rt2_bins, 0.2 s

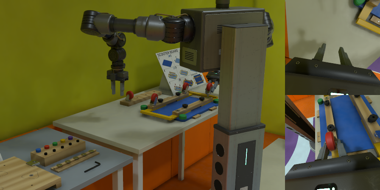R 431 -236 89, -31 70 -64, 91 41 0, 27. L 451 360 143, 0 0 -100, -85 -53 0, 43. Base. Camera -1467 1195 727, 86 -44 -28, -46 -89 0

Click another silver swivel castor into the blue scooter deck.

0 127 128 124 128 128 126 213 128 128 128 128 128 128 156 128 128 128
